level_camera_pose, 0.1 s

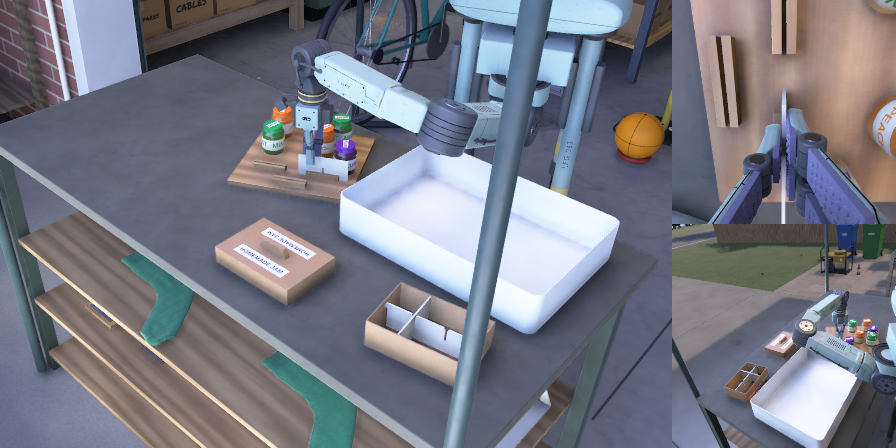R -32 894 1518, 0 100 1, 25 0 97, 2. Base. Camera 957, 2 58 81, 100 -3 0
R492723630500600501525500597002 B500500500

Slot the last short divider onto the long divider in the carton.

R492718629500600500524500597000
